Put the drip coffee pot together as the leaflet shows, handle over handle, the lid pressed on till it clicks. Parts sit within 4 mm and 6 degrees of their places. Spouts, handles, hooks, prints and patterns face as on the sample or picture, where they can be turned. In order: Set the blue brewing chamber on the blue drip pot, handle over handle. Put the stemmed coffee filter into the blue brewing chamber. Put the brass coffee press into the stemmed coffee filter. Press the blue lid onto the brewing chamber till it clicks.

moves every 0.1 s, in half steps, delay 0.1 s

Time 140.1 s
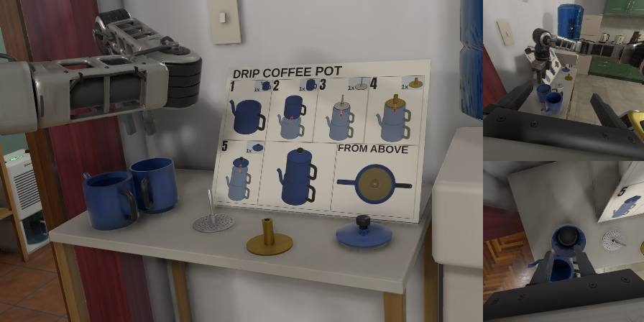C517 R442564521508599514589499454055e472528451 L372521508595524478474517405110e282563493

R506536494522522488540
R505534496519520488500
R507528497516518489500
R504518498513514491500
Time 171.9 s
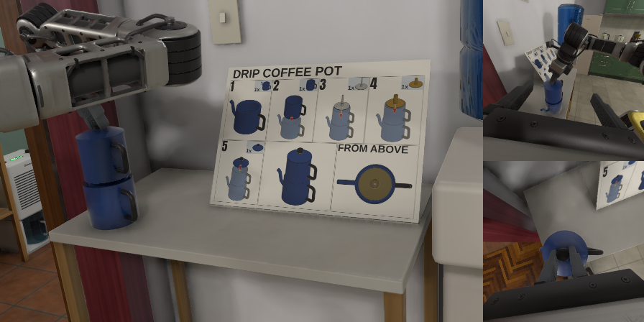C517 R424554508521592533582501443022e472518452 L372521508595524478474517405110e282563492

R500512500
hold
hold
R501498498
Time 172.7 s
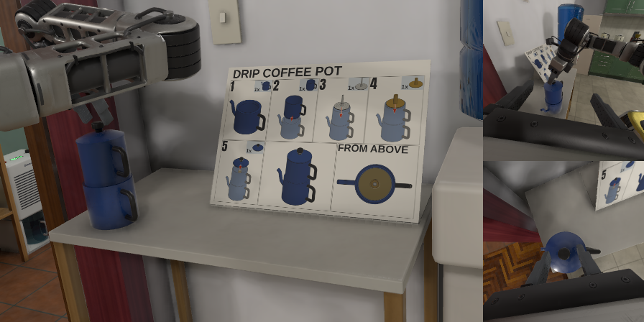C517 R424548507521592533582501443050e472511452 L372521508595524478474517405110e282563492

R488436481e494438491
R489440484e492442490
R491454487e492454490
R494468491e494466491
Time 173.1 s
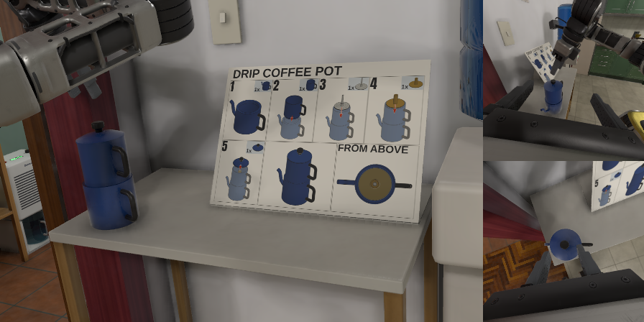C517 R421535504522592533582501443050e470499449 L372521508595524478474517405110e282563492

R496486495
R498496499
hold
hold
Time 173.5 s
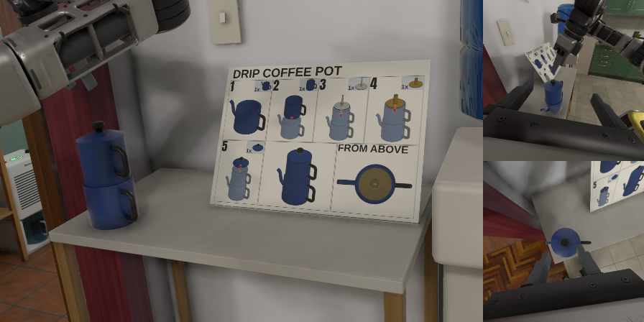C517 R421533503521592533582501443050e470497449 L372521508595524478474517405110e282563492

hold
hold
hold
hold
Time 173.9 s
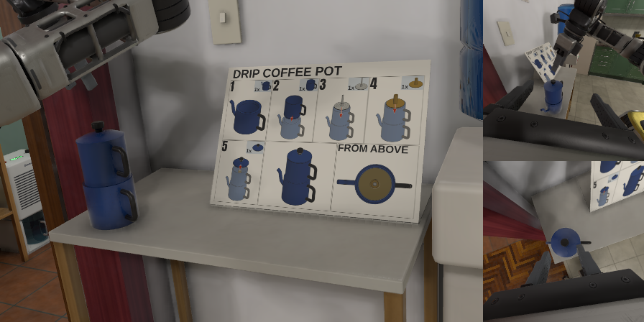C517 R421533503521592533582501443050e470497449 L372521508595524478474517405110e282563492

hold
hold
hold
hold
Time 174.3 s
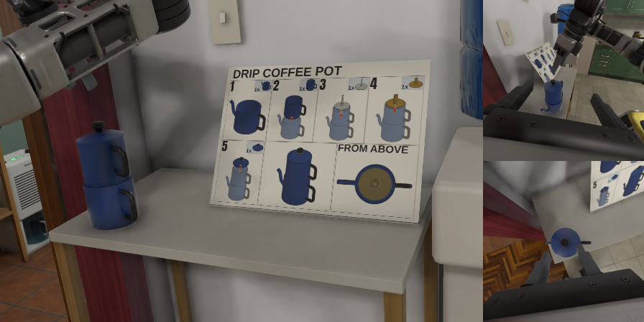C517 R421533503521592533582501443050e470497449 L372521508595524478474517405110e282563492

done
